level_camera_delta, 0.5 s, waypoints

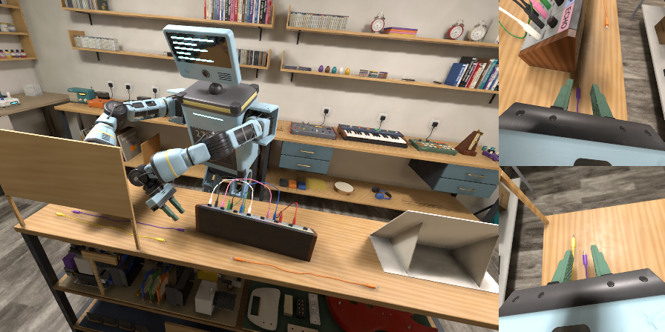R -698 624 790, -65 75 7, 6 -3 100, 34. L -234 626 718, 66 74 -14, -29 7 -96, 34. Base. Camera 719, 4 47 88, 100 -8 0

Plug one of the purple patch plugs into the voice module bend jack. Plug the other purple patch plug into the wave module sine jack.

R502554500496509508500 L501552501491484497500 B500500500
